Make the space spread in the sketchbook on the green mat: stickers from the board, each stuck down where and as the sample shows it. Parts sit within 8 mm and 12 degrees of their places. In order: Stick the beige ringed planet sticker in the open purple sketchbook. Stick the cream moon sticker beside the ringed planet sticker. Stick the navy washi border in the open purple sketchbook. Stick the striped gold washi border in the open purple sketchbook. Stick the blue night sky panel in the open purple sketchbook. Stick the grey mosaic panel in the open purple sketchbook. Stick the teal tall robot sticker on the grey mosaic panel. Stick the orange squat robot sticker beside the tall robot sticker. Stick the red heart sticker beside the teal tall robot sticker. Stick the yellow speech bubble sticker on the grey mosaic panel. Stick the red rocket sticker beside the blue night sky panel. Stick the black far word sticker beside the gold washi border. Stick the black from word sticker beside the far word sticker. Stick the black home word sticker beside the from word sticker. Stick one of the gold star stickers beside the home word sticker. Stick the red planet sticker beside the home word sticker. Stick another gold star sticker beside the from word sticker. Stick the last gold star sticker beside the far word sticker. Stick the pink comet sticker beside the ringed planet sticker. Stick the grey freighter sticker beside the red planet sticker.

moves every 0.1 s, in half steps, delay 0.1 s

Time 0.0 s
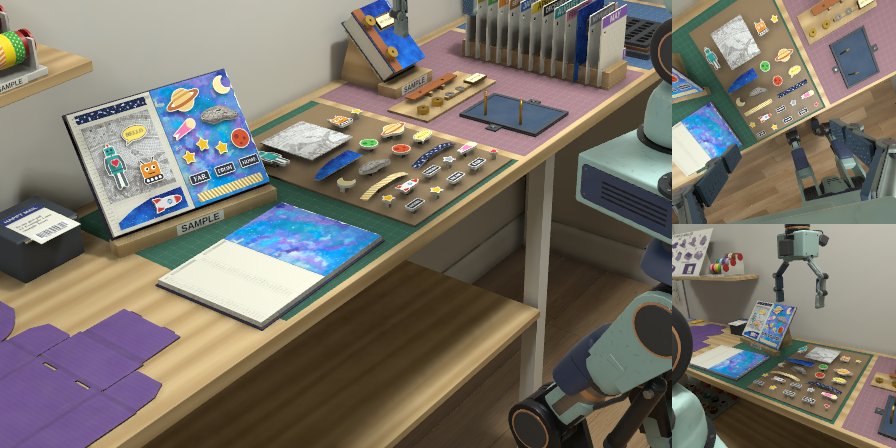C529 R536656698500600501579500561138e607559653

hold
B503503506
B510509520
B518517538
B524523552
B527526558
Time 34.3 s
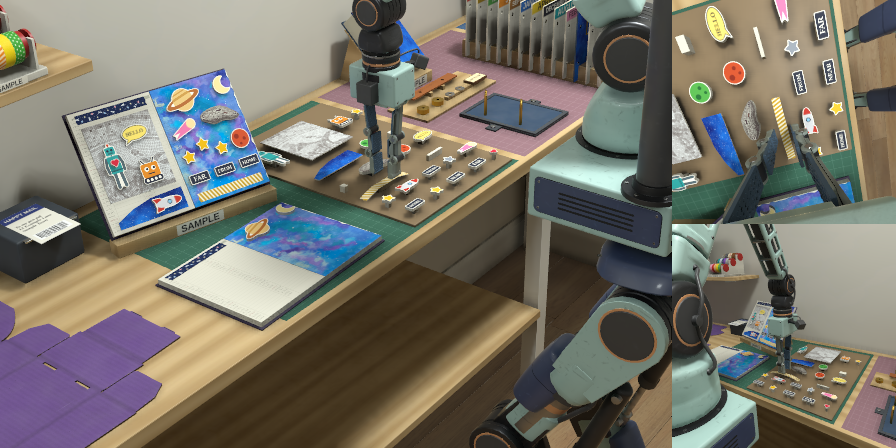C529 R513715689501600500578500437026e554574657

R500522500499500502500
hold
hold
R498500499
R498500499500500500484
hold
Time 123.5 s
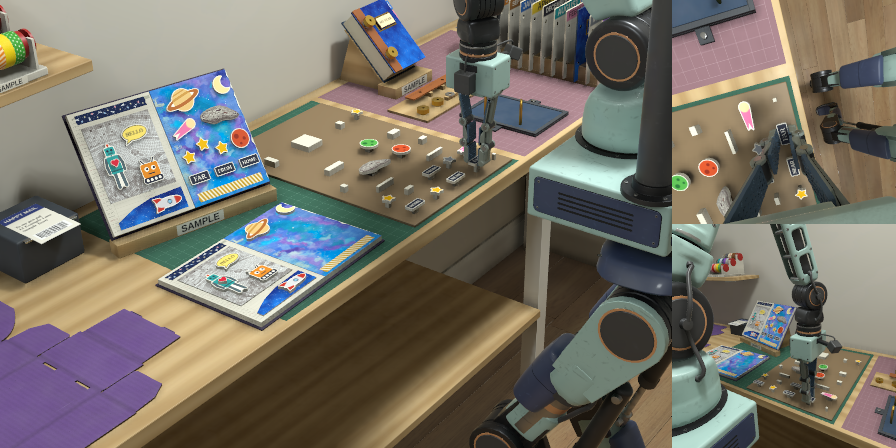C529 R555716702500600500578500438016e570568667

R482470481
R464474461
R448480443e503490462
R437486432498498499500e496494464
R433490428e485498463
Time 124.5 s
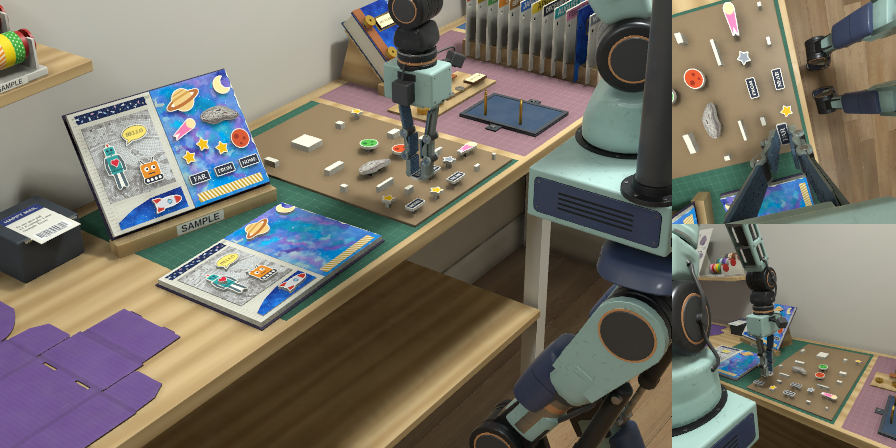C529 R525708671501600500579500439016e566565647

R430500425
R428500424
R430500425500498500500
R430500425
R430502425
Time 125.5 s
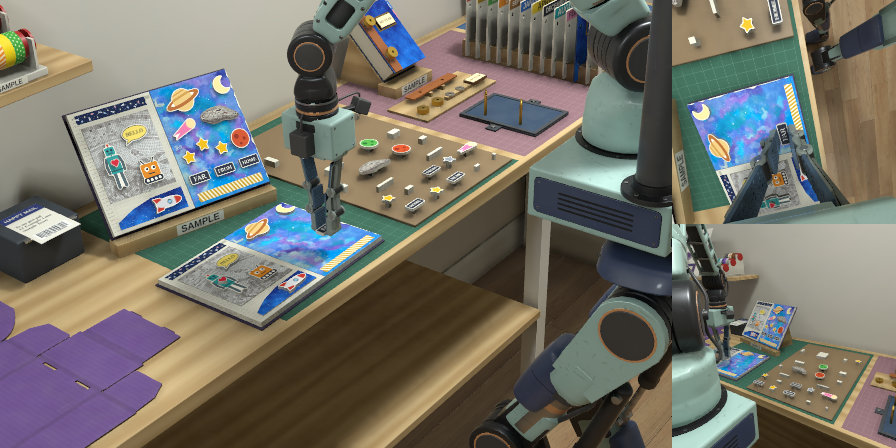C529 R487710631501600500580499440016e548576627

R478524475
R489518489
R496508498
hold
hold
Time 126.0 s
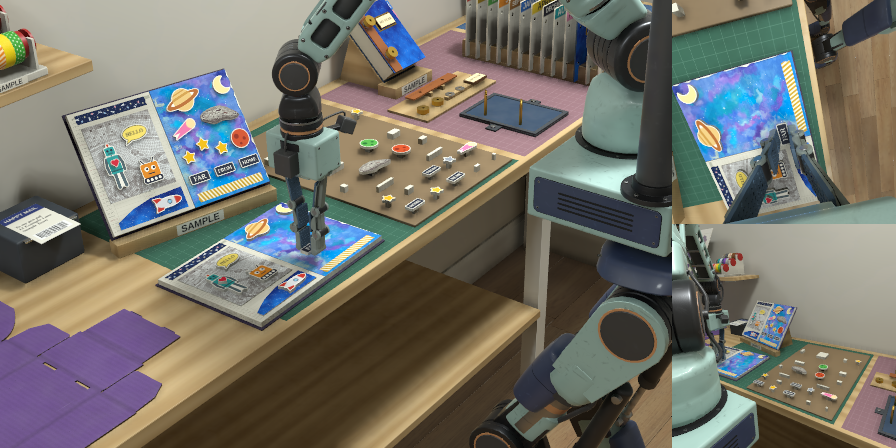C529 R483715626500600500580500440016e543581623

hold
R502508501
R502518501
R502520501
R500514500
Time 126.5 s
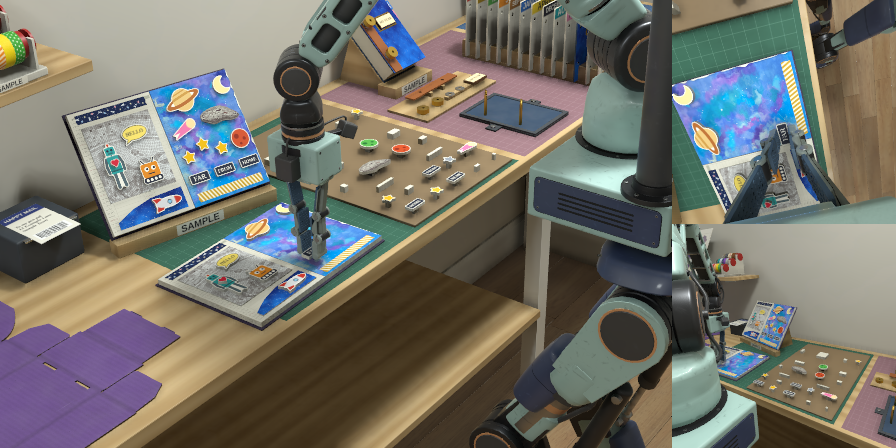C529 R483717626501600500580500440016e542582623

R500510500
R500508500500500500510
R500504500500500500505
hold
hold
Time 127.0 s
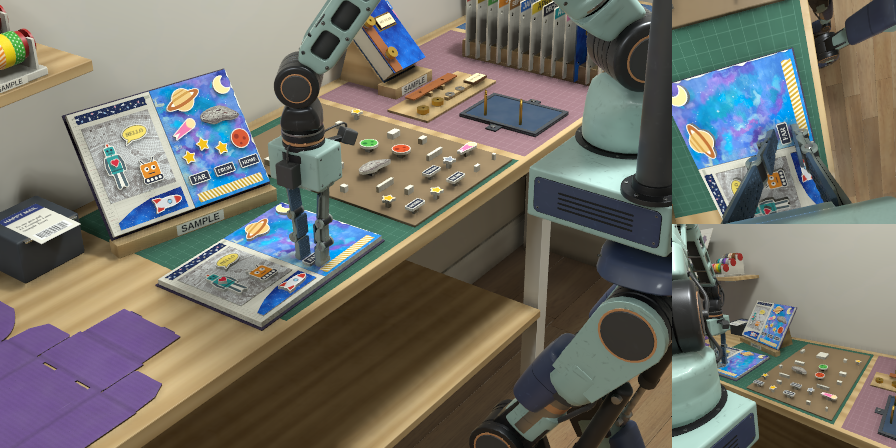C529 R483719626501600500580500440026e540583623

R500498500
R500492500
R500484500
R500486500
R500492500
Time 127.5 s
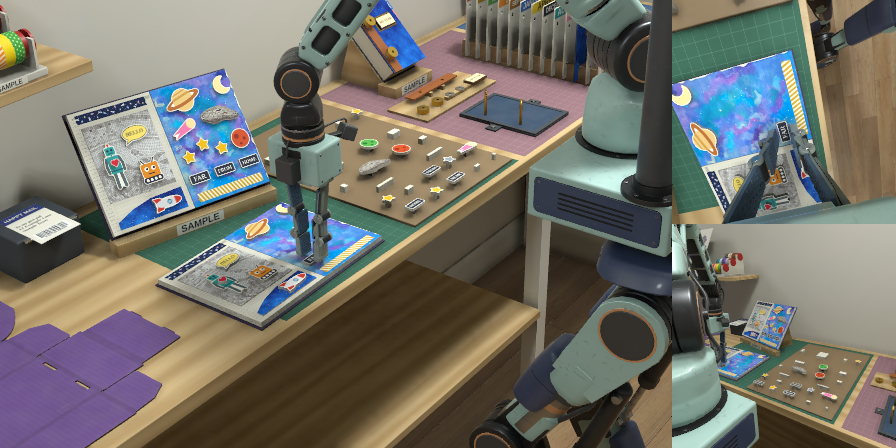C529 R483717626500600500580500440021e541582623

hold
hold
R499500502500500500479
hold
R500500500
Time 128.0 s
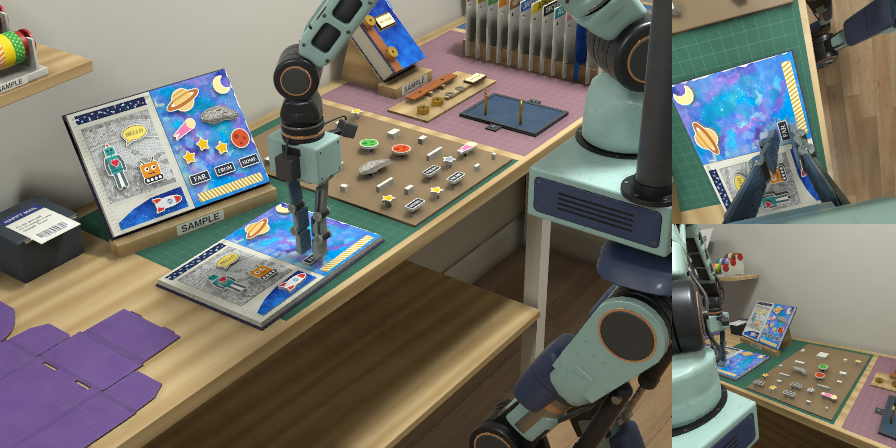C529 R483716626500600500580500440015e542582623

hold
R500502500
R500508500
R500514500
R500514500
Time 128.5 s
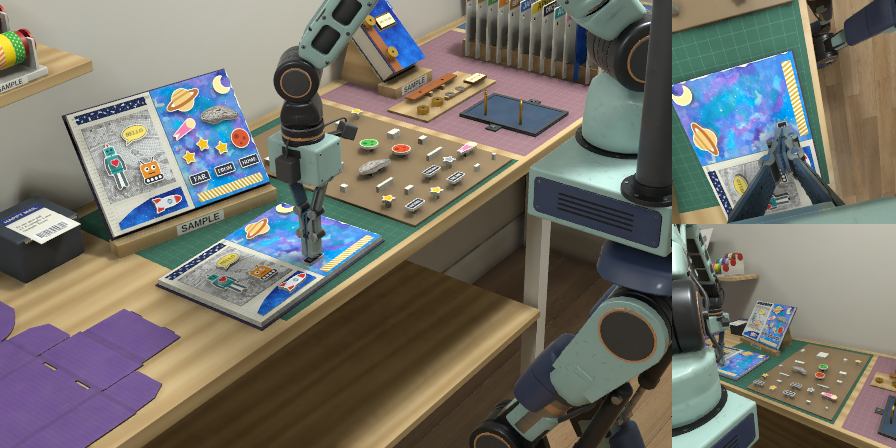C529 R483718626500600500580500440000e541582623

R500512500
R500508500
hold
hold
R500492500
R502478501500500500522
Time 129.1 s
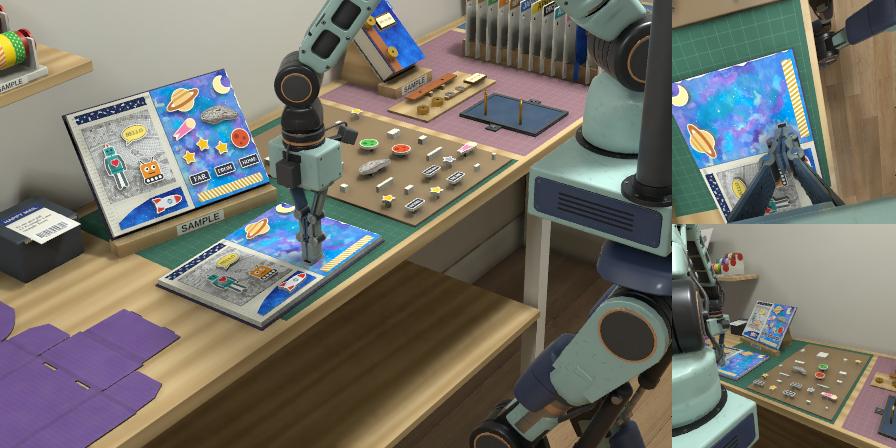C529 R483719626500600500580500440000e540583623

R509466510
R516464524
R533468546
R548474566
R557480580500502500500
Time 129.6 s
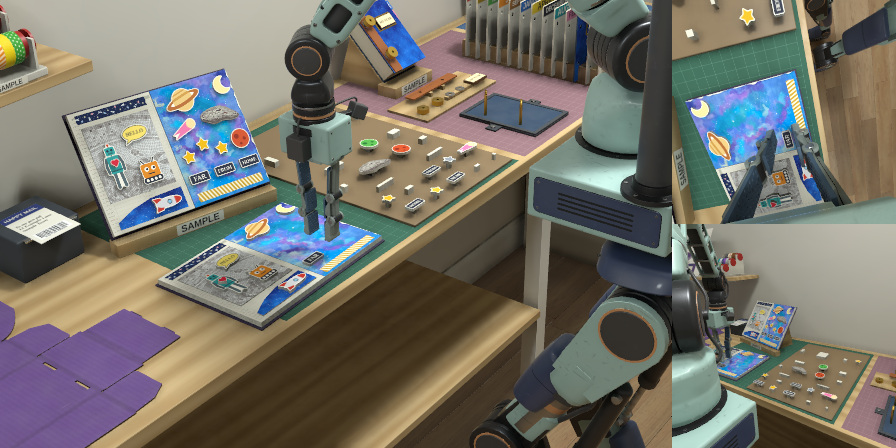C529 R487711632500600500580500440028e546577626

R560488584
R564494590
R562498589
R564500590501502498500
R563500587
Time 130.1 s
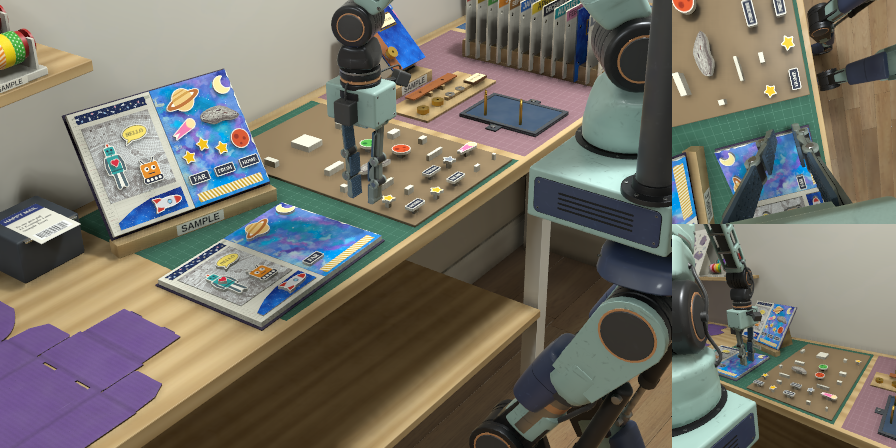C529 R506708658500600500579500439028e556570638

R565500588
R562500589
R563502587501502498500
R562506585
R556510578500502500500
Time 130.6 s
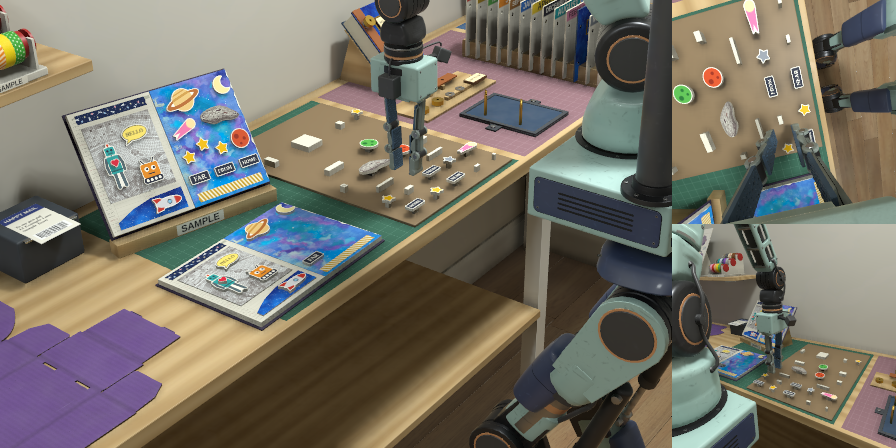C529 R524709682500600500579500438028e562567650

R546514567
R533516546
R521518528
R508514512
R500506504
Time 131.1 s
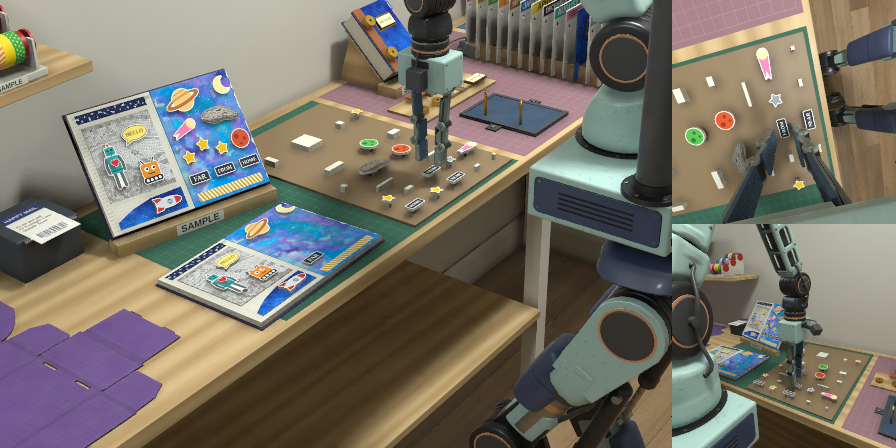C529 R534713696500600499578500438028e564568660

R500502500
hold
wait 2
R500512500
R500524500
R500524500
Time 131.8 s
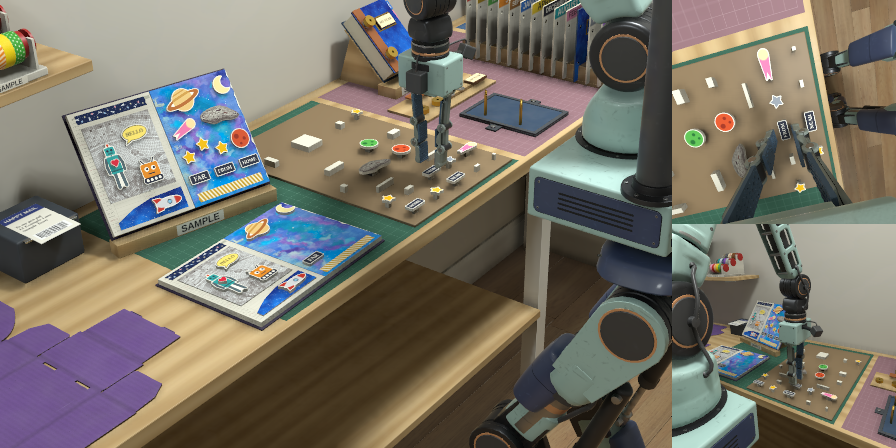C529 R534714696500600500578500438028e562569661

R500518500
R500510500
hold
hold
R500500500500502500484
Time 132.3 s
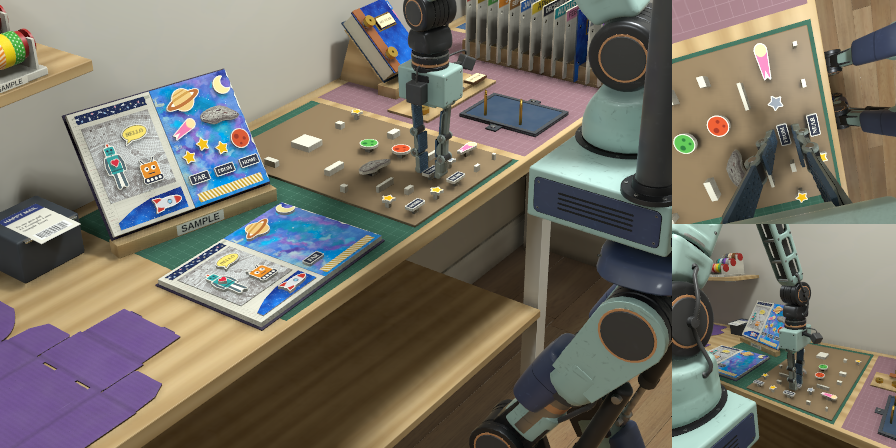C529 R534718696500600500578500438028e560572663

hold
hold
hold
hold
hold
R500496500
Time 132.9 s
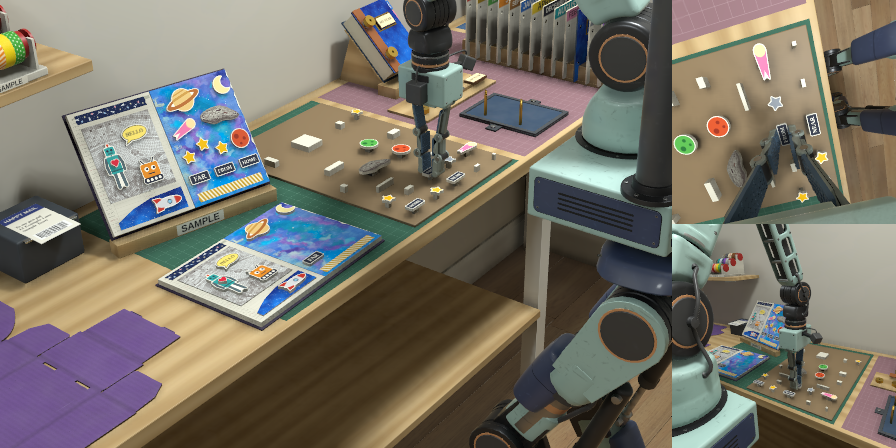C529 R534718696500600500578500437016e560572663

R500484500e514490497
R499474497
R493470491
R484472476500498500500
R467474454
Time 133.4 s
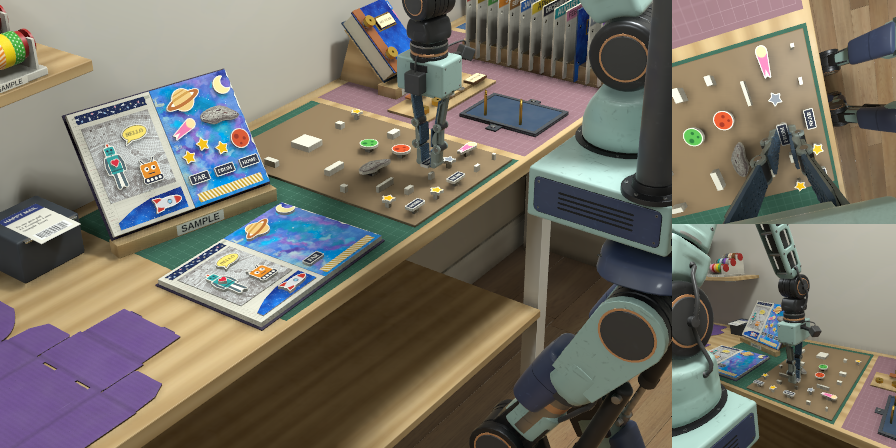C529 R533713694500600500578500437016e563569661

R454480435
R443486420501498498500
R439490414
R435494412
R437500413
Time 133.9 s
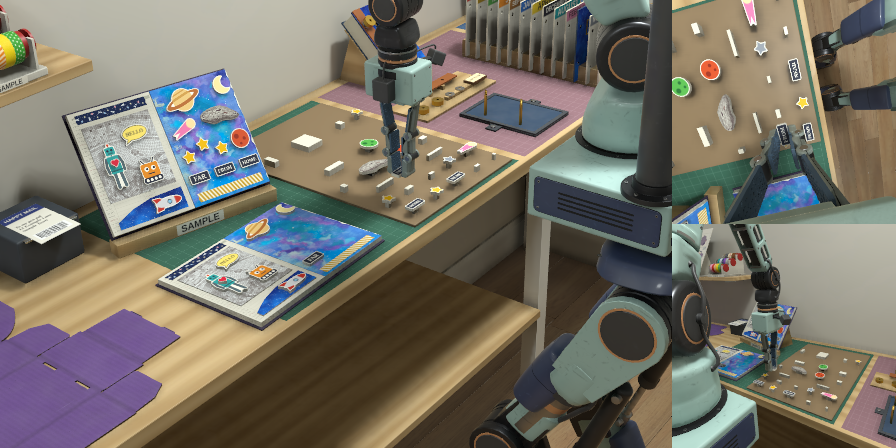C529 R518708674501600501579500438016e562567648

R436502410497498501500
R438502411
R439502414499498502500
R437506413
R444512422
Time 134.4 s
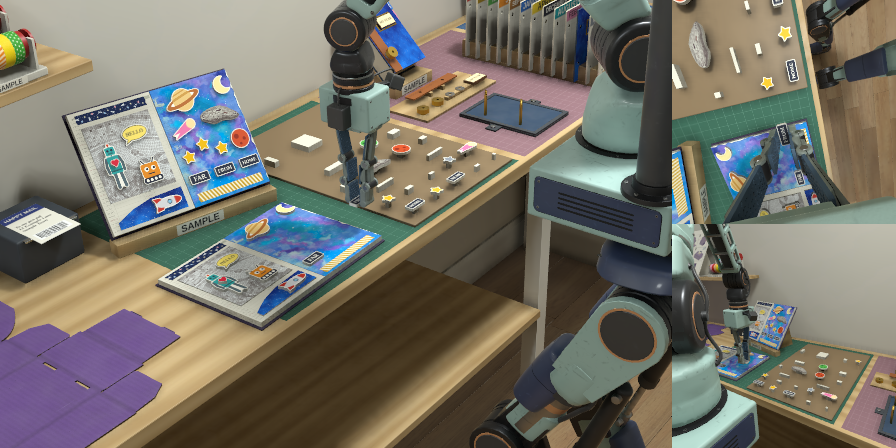C529 R500709650501600500580500440016e554570636

R452518434
R466522453499498502500
R481524473
R492516488
R497508497
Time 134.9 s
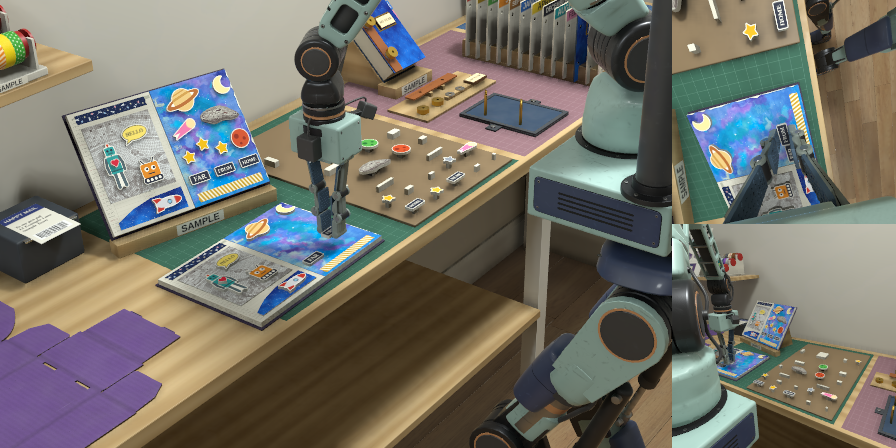C529 R490714636500600500580500440016e546577629

hold
hold
hold
R500510500
R499518502
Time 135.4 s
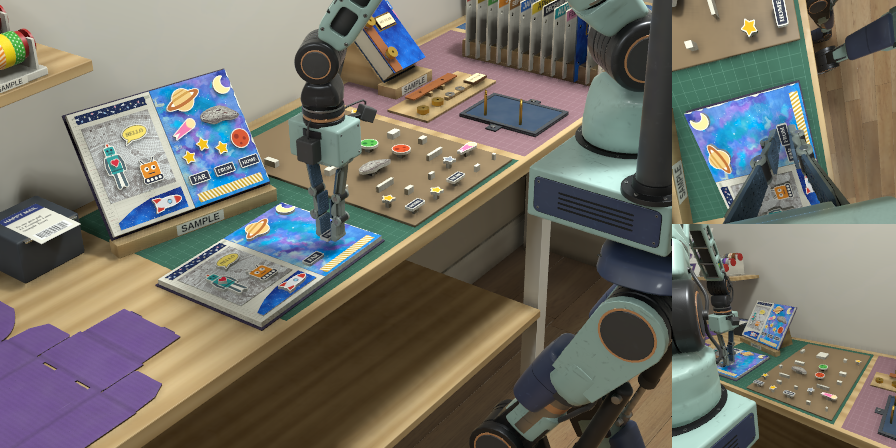C529 R490715636500600500580500440016e546577629

R499518502
R500514500
R500512500
R500508500500500500510
R500504500500500500505
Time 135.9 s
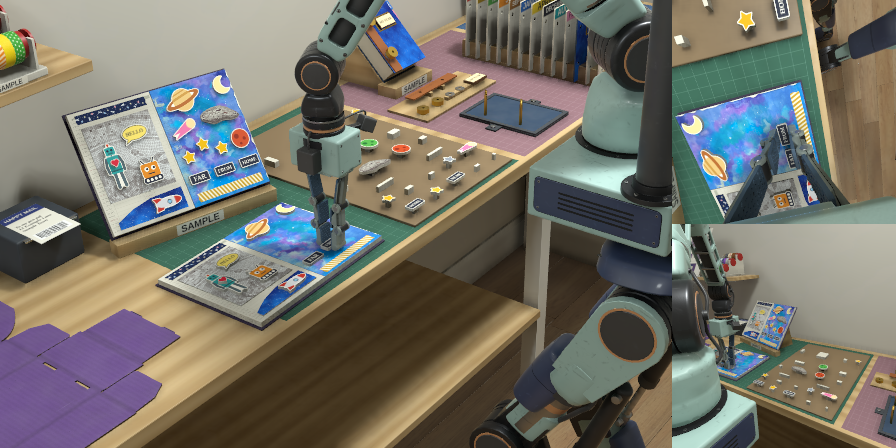C529 R490719636500600500580500440016e543580629

hold
hold
R502498501
R502490501
R500484500
R500486500
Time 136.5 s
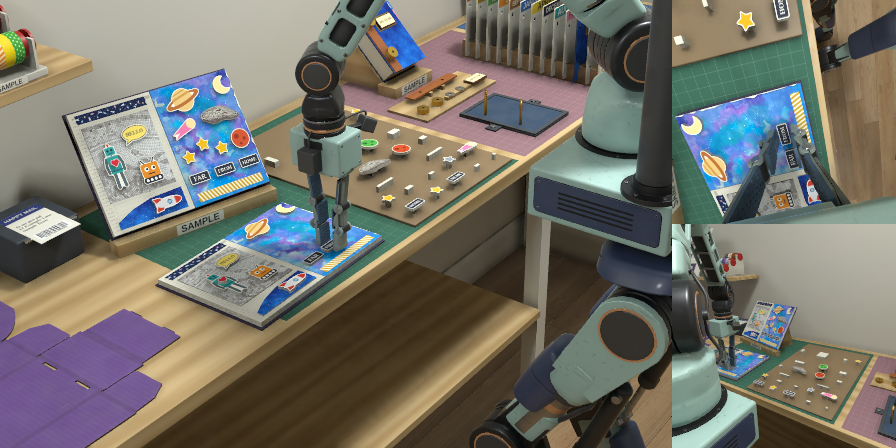C529 R490719636500600500580500440021e543579629

hold
R500498500
R500498500500500500479
hold
R500500500
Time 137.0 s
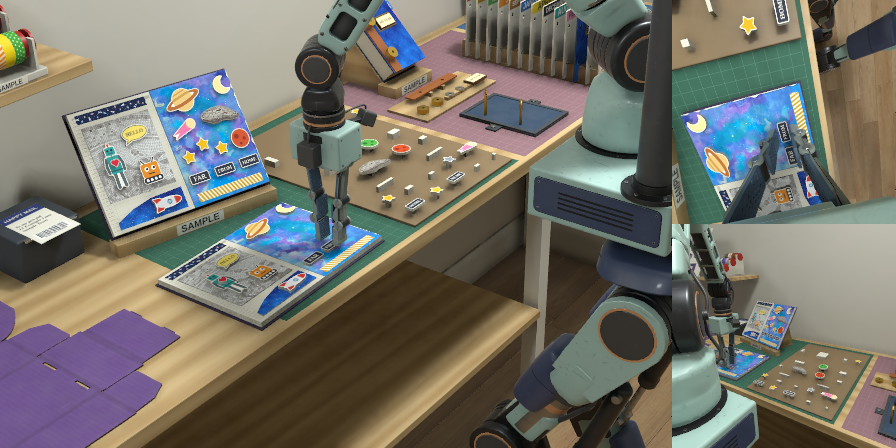C529 R490716636500600500580500440018e545578629

hold
hold
hold
R500502500
R500508500
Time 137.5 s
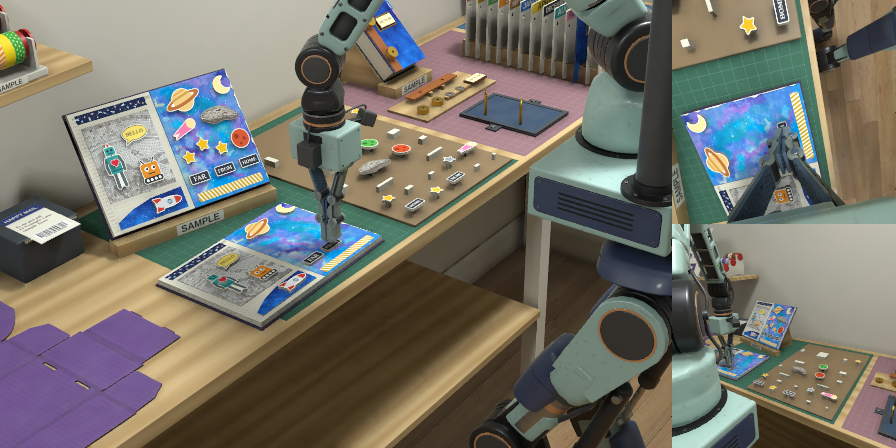C529 R490717636500600500580500440000e545578629

R500514500
R500516500
R500512500
R500506500
hold
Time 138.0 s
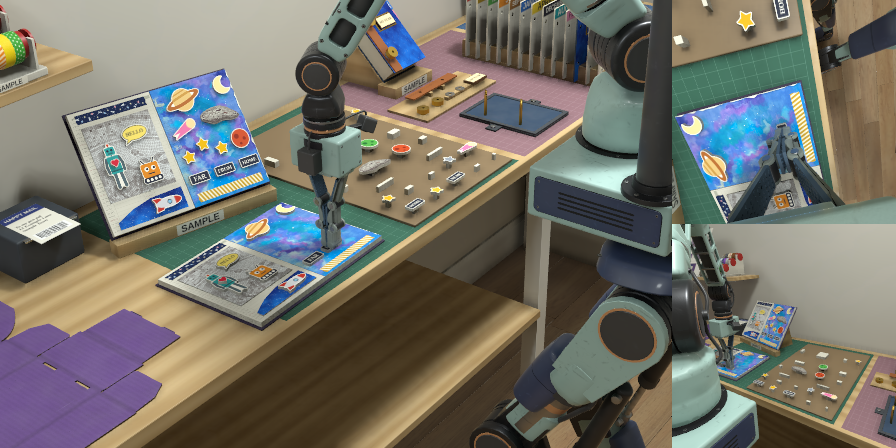C529 R490719636500600500580500440000e543580629

hold
R500492500
R502478501501500498522
R510468506
R519464517
R538466533498502499500
